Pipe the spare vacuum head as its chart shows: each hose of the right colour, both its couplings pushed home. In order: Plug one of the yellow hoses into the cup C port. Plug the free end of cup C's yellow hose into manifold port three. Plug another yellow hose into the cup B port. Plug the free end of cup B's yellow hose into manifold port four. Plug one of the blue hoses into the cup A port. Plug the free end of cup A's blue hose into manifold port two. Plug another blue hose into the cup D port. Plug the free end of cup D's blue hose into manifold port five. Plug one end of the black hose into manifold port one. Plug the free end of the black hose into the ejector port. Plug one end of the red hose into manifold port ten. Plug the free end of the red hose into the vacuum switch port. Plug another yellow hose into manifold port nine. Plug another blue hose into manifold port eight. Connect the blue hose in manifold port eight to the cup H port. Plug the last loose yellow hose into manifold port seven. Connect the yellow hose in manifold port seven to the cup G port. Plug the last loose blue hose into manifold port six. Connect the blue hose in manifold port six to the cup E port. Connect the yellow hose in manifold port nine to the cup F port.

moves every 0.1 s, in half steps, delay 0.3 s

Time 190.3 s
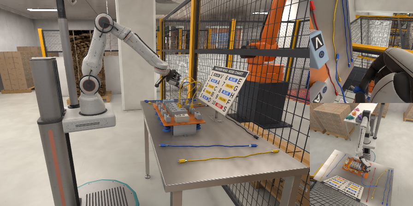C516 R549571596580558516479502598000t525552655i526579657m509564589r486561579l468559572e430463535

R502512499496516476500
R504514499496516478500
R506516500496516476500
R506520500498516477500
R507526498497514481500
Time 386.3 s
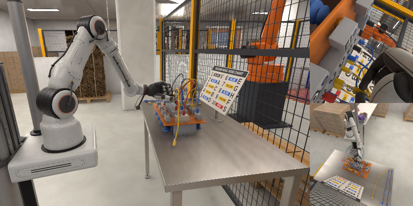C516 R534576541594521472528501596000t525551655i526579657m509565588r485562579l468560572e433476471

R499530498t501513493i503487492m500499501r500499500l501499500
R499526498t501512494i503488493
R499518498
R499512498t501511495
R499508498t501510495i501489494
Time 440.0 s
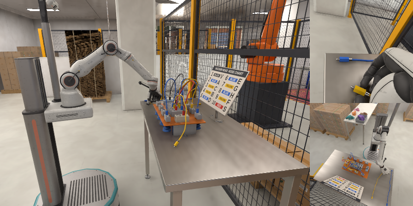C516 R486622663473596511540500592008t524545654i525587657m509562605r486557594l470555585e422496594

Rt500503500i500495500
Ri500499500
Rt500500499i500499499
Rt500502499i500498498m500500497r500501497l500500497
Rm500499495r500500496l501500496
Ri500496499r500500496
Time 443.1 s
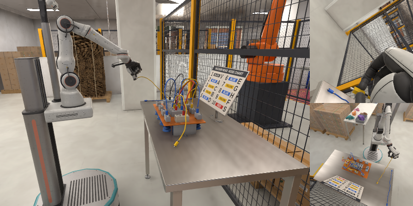C516 R455557655542589519498480598000t525551655i527578657m509562596r486559585l470557578e352459567

R475436472497472476500t502514493i503486492m500500499r500501499
R495448467494472479500
R517460463490470483500t502515493i503485491m500501498r500500499l501500499
R544474455486464483500t502516492i503484490r500500499
R574486445481460486500
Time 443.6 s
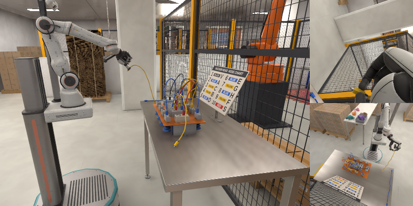C516 R446537648557576531469484594000t525551655i527578657m509562595r486559585l469558577e333462559

R594500434481460488500
R605516426484462491500t501517491i497483489m500500499r500501498l500500499
R604528422488470492500
R600536421491482495500t502519490i497483489m500500499
R594540421495492494500
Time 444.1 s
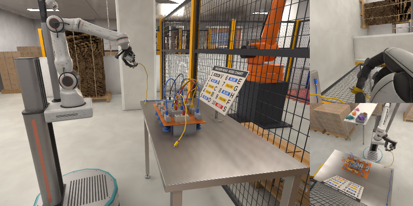C516 R465534634554572543436502577000t525551655i533577657m509563593r486559583l469558576e355459568

R587546421497500495500t504520490i500481488m500500499l501501499
R580552417501506496500
R577554416503512497500t505521489i504480487m500500499r500501499
R575558414506518495500
R572558417506522495500t505522488i505479486m500500499r499501498l500500499
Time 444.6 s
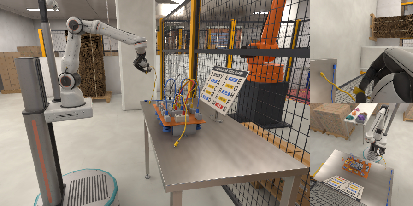C516 R490545613554571546430506571000t524551655i526578658m509563592r486560582l469559574e382463567

R571560414506524495500
R568558416508526494500t504523487i504478485m500501498
R562556422508526494500
R554550430507524496500
R541540443506520495500
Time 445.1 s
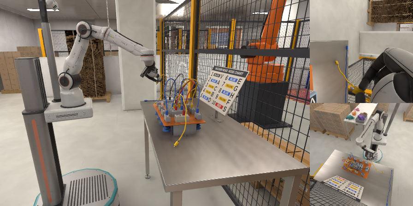C516 R510560591564566541444503583000t524551655i526578657m509563590r485561580l469559573e398471558

R529530456504516495500
R516518473501512496500
R506508487
hold
Rt504520489i504481488m500500499r500501498l500501499
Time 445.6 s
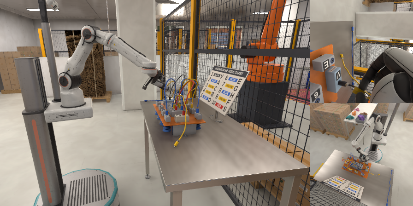C516 R521570577571561534458500591000t524551655i526578658m509564589r485561580l469559573e406476553

R498498501t504515492i503485491m500501497r500501497l500501498
Rt503511494i502489493l500501498
Rm500500499r500501499
R495498503m500499501l501500500
hold
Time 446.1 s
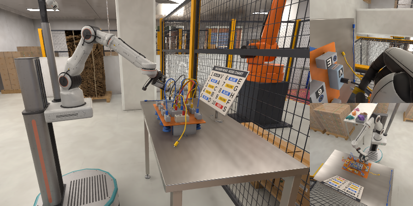C516 R522570577572561533459500591000t524551655i526578657m509565587r485561578l468560571e406476553

hold
Ri502490494m500500501r500500501l501499501
hold
R498498499500502500500
R501498496502510494500
R502500492503520484500
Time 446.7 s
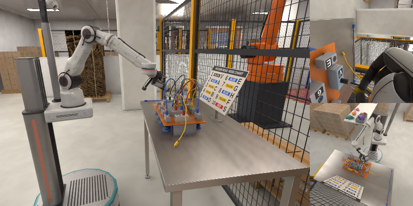C516 R521570578572561533459500591000t525551655i526578657m509564588r486562579l469559572e405476553

R504502487503530476500t503513494i502489494
R507502483503540470500t503515493i503486492
R509504482503544470500t503517491i503484490
R509506482503544470500t504521489i504481488
R512506481503540470500t504523487i504479486
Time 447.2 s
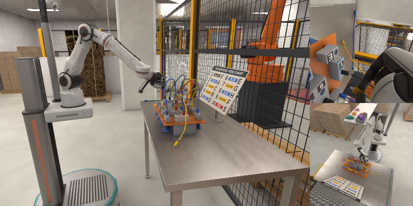C516 R524570574586548517480503598000t525551655i526578657m509564588r486562579l469559572e399472555

R512506479500538471500t505524487i505478486
R512506479501534475500
R512508481502530480500
R512510481501520484500
R512512479499512489500
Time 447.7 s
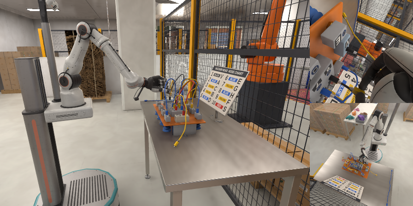C516 R529571567595525484517501599000t525551655i526578657m509564588r486562579l469559572e398471558

R506508485
Rt504520489i504481488
Rt503517491i503485490r499500499
Rt503512494i502489494m500501499l500501499
Rt503511494i502490494m500500499
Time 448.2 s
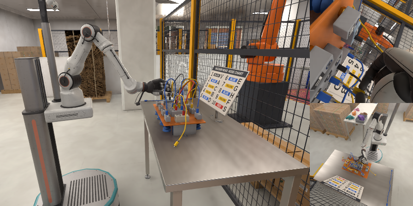C516 R531574562595518474527500596000t525551655i526578657m509564588r486562579l469559572e403473558

hold
Rm500500501l501499501
hold
hold
R499522498
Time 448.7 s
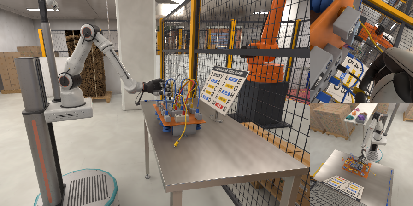C516 R531573562595518474527500596000t525551655i526578657m509564588r485561578l468560571e403473558

R497544497
R499548498t502514494i502488493
R498536499t502511495i502490494
R498526499
R496520501
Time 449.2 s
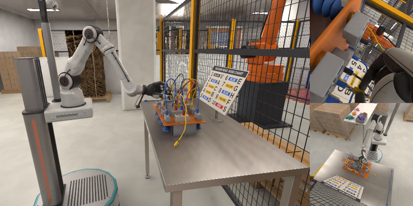C516 R531581562595518474527500596000t525551655i526578657m509565588r485561579l468559572e408477557

R498512501
R498508501
R498504499
R496504499
R492502498
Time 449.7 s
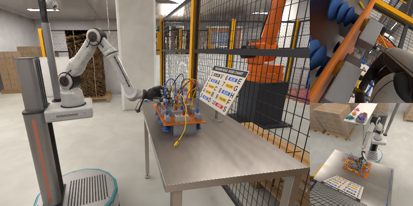C516 R531586562595518473527500596000t525551655i526578657m509565588r485561579l468559572e412480556

R490502499
R494504500t502514493i502488493r500500501
R500506500t502513494r501500500
R502508499t503514493
R501508498t503516492i503485492
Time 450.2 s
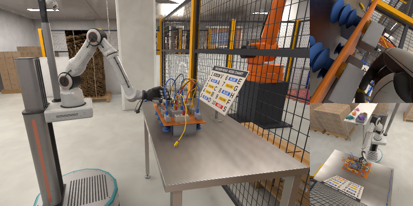C516 R530587562595518474527500596000t525551655i526578657m509565589r485561579l468559572e412481556

Rt503518491i503483490r499500500
Rt504520489i504481488
Rt504522488i502478486m500499500
R495508496t504523487i499477484
Rt506523487i503477485
